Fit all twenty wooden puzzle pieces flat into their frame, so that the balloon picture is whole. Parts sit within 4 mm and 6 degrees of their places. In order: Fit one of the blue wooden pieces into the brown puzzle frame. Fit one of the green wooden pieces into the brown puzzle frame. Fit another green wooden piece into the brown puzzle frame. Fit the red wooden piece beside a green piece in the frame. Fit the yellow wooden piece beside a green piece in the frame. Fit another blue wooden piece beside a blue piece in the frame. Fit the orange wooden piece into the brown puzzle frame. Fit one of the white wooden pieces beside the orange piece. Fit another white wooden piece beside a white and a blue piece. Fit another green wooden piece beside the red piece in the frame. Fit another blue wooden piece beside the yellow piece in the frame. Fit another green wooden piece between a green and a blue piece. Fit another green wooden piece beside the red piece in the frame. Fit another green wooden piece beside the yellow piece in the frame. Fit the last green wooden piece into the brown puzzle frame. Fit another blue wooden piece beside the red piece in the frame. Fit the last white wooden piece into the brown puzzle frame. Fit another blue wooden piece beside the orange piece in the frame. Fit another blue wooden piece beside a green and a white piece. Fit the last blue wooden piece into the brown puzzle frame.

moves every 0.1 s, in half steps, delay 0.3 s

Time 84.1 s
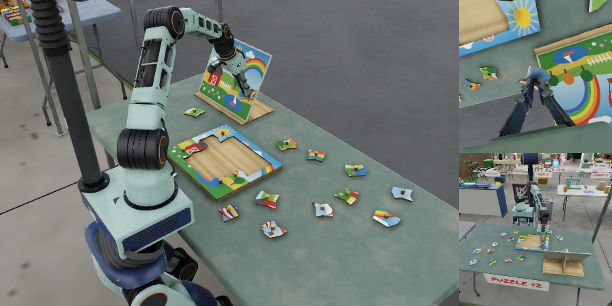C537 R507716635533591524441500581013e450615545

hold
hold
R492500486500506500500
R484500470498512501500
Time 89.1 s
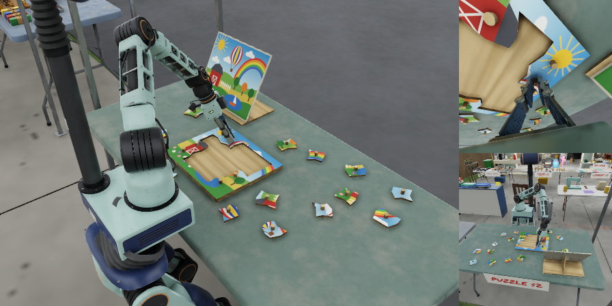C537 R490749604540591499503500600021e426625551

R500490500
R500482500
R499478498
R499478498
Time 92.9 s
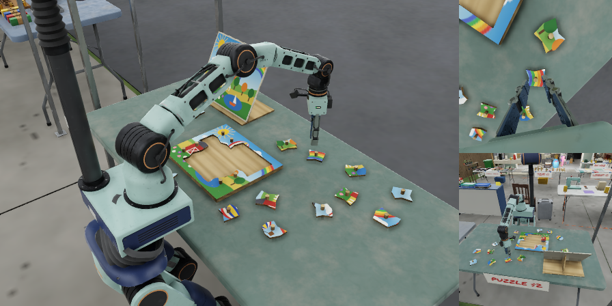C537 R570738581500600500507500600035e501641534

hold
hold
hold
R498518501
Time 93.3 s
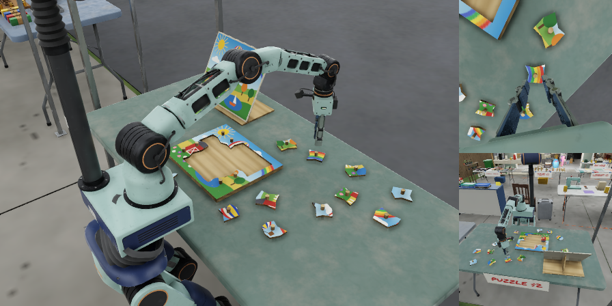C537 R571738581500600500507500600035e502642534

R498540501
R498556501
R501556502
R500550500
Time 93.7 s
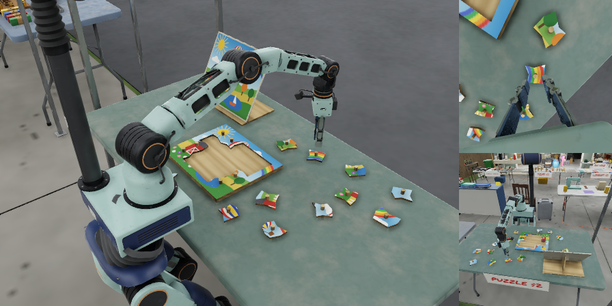C537 R571742581500600500506500600035e502644534

R500536500
R500520500
hold
hold
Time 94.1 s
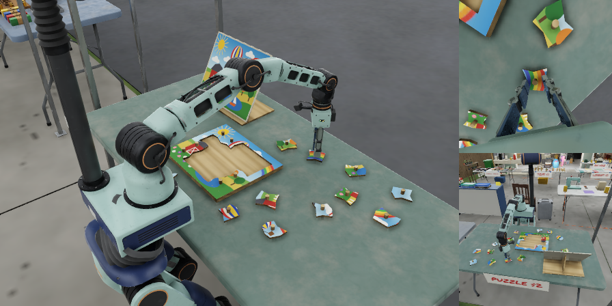C537 R571753581500600500506500600035e504650535

R500500500500500500466
hold
hold
hold
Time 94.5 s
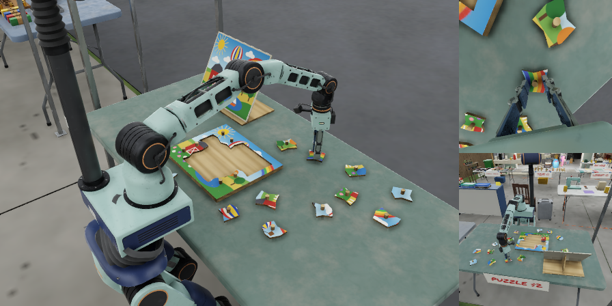C537 R571753581500600500506500600034e504651535

hold
hold
hold
hold
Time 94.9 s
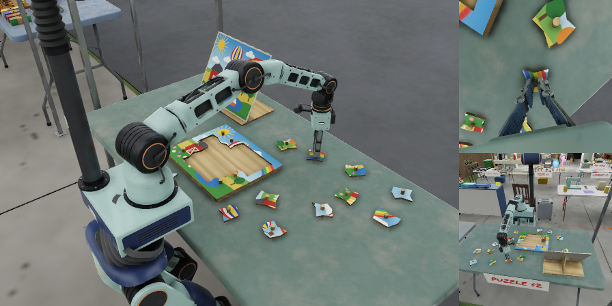C537 R571753581500600500506500600012e504651535

R499484498
R496468498500502500500
R479452495500508500500
R459448490500516500500
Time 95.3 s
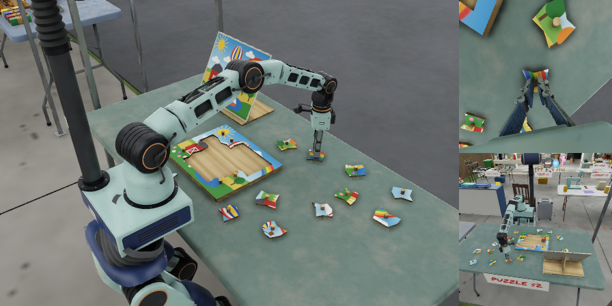C537 R571752581500600500507500600012e504650535

R430454483500524500500
R404468474498528501500
R390484472498528501500
R385494468498530501500
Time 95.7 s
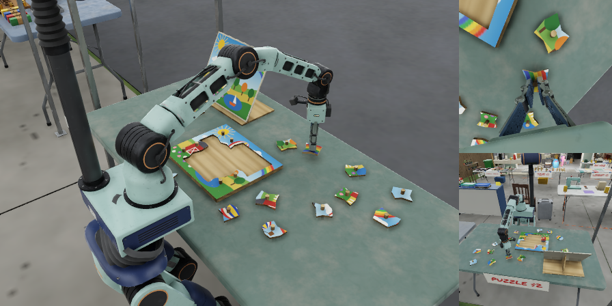C537 R563742579500600501518499598012e496633535

R387500467497530502500
R391502469498528504500
R401502474498524504500
R422502479498520501500
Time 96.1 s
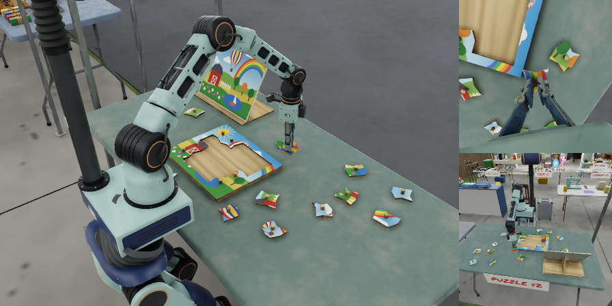C537 R538740573501600501539499592012e481615534

R445510485498514501500
R466516490498510501500
R485526496
R496534501
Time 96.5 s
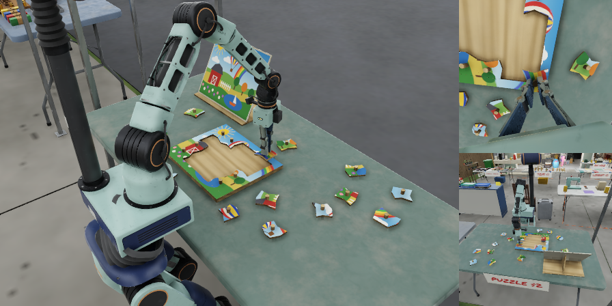C537 R521741568501600500553500585012e471607533

R500528500
R500516500
R500506500
hold
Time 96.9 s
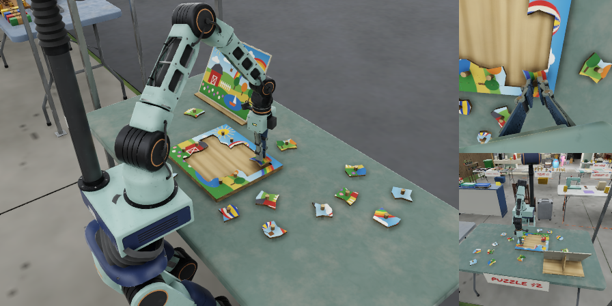C537 R519747568500600499555501584012e472610535

hold
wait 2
R500502500500502500500
R500504500
R498506501
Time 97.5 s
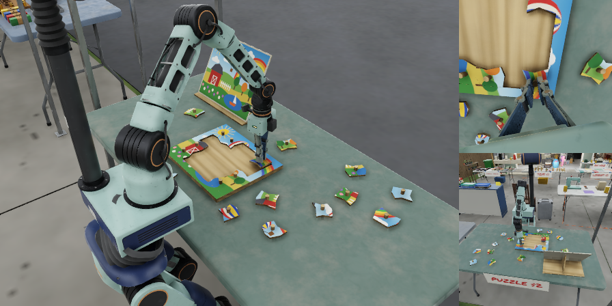C537 R519748568500600500555500584012e472610536

R498508501
R500508500
R504508499
R504506499
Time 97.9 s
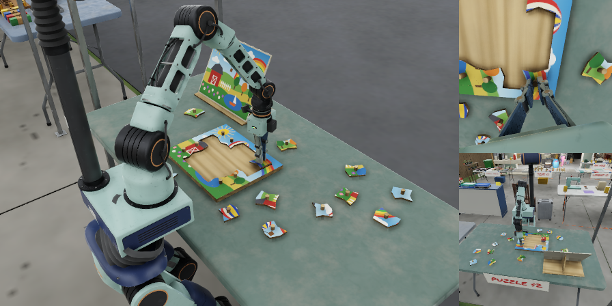C537 R519749568500600500555500583012e472611536

R503506500
R500504500
hold
hold
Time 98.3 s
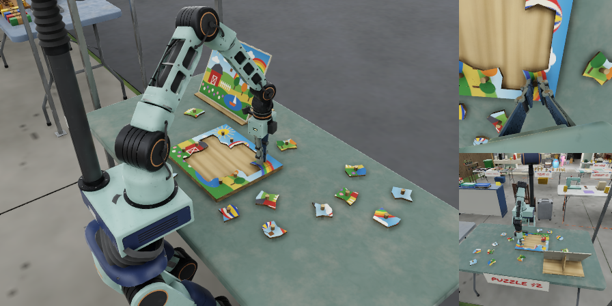C537 R519751567500600500555500583012e473612537

R500502500500500500523
hold
R500500500
hold
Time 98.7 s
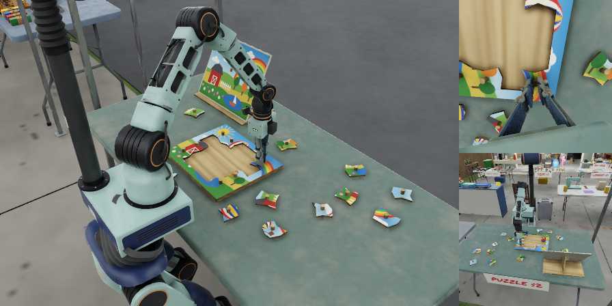C537 R519751567500600500555500583016e473612537

hold
hold
R500492500
R500476500
R510458493
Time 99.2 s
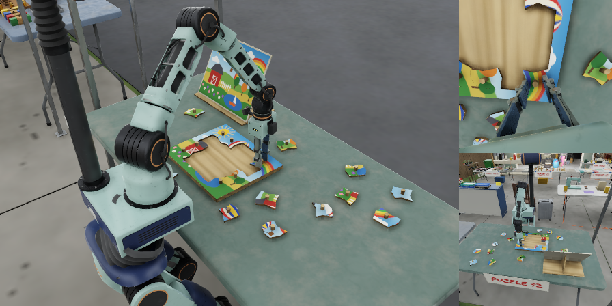C537 R519751568500600500555500583035e473612537

R526444482499500498500
R550448463
R578464443498500497500
R596484431498500497500
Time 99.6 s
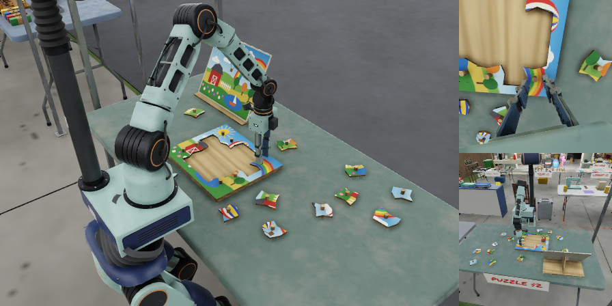C537 R522743566501600500555500583035e472608533

R601496425498500497500
R604500425498500497500
R602500426497502495500
R601500427
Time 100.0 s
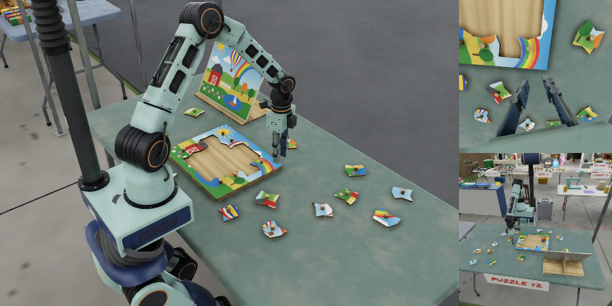C537 R541738551503600498555500583035e480607527

R602500426498500494500
R603500424
R601500425497500495500
R602500426497500495500
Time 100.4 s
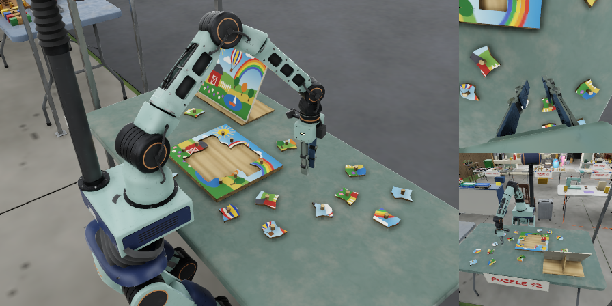C537 R562738535505600496556500583035e492613521

R602500426498500494500
R601500425498500494500
R601500425498500494500
R592500433
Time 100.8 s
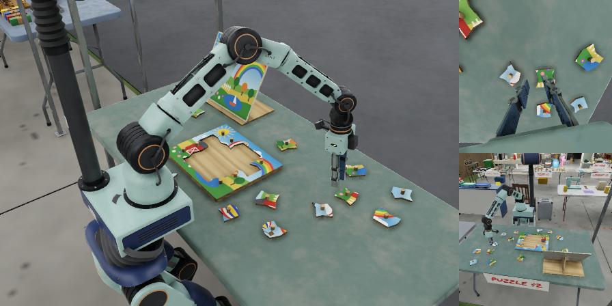C537 R584738518508600494556501583035e505621513

R583500440499500496500
R566500454
R546500468498500497500
R526500482498500497500
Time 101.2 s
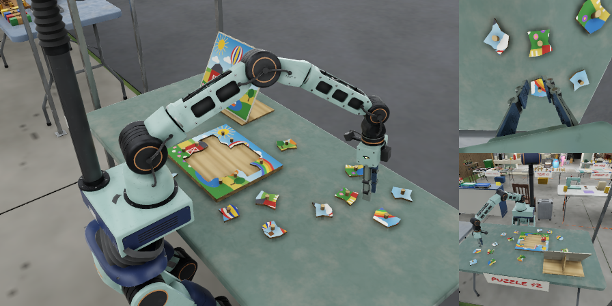C537 R604738503510599493556500583035e516634504

R511500492
hold
hold
hold
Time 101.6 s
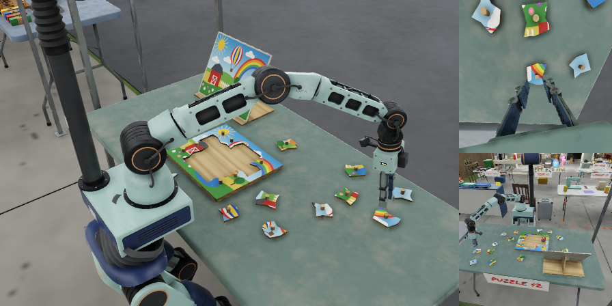C537 R611738498511599492556500583035e520640500

hold
R503518500
R504536499
R506554498
R508556497
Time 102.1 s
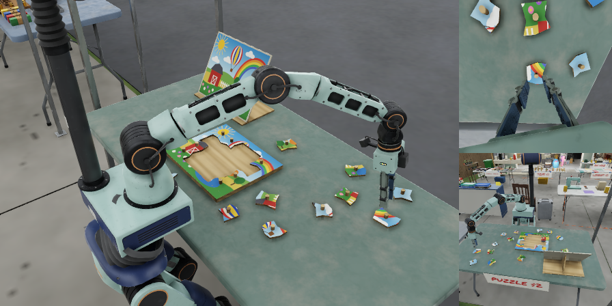C537 R611738498511599492555500583035e520640500

R508548497
R505534497
R502518499
hold
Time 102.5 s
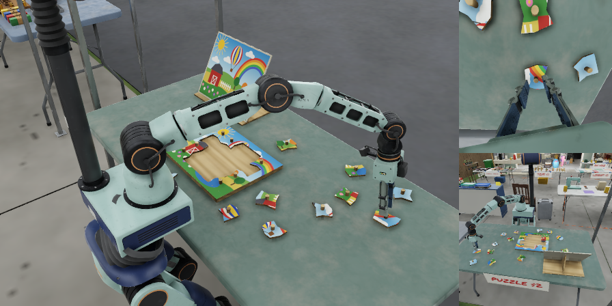C537 R612749498511599492555501583035e523649500

hold
R499500498500500500465
hold
R502500499
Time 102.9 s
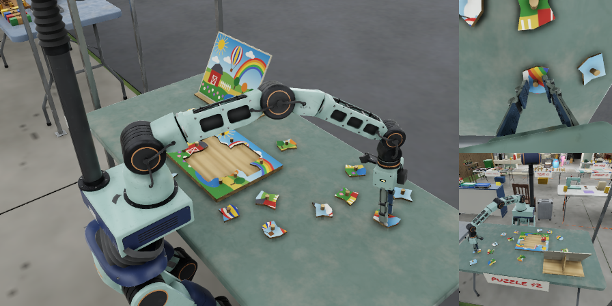C537 R612752498511599492555500583035e523650500

hold
hold
hold
hold
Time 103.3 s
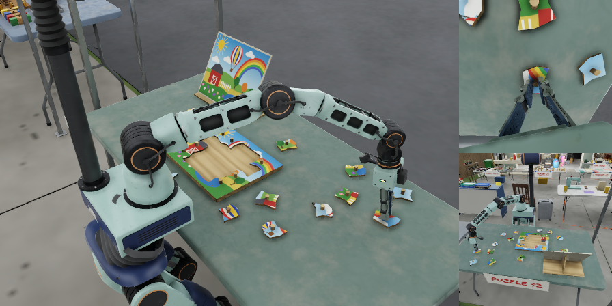C537 R613752498511599492555500583013e523650499

hold
R498484501500498500500
R495466503500492500500
R481450515500474503500
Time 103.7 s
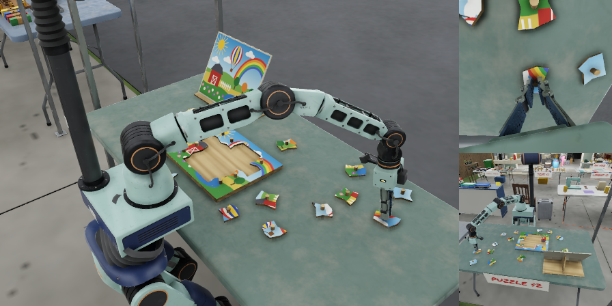C537 R613752497511599492555500583012e523650499

R462444529497454507500
R433454551497436509500
R412472569495424511500
R400488577495418511500e453430528
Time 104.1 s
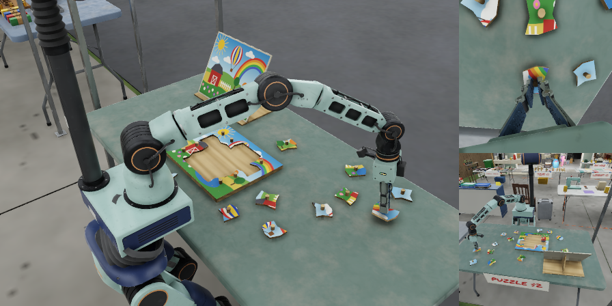C537 R609743501511599494539502592012e520640501

R397496579498416511500e457440523
R397500576501418512500
R397500579500418510500
R397500579501416509500
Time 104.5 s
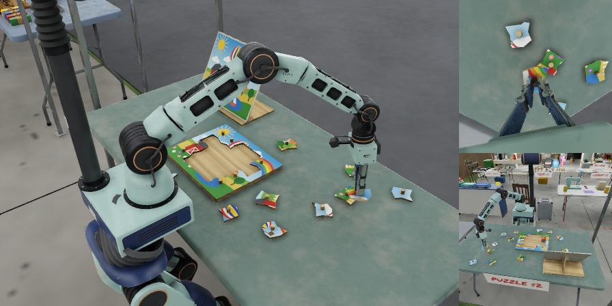C537 R588739517507600496480505598012e510623506

R397500579501416509500
R397500579503416508500
R397500579505418507500
R397500577506418505500
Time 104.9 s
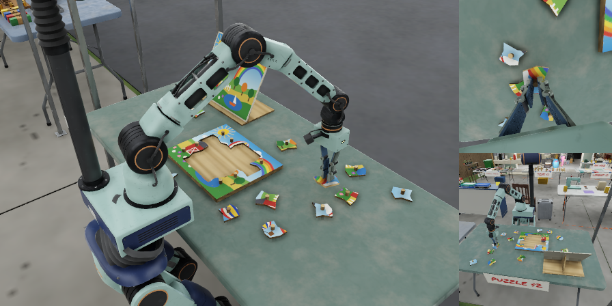C537 R566740534502600500426502567012e502614508

R397500576506418505500
R397500579506416505500
R398500578508418504500
R398500578509418503500
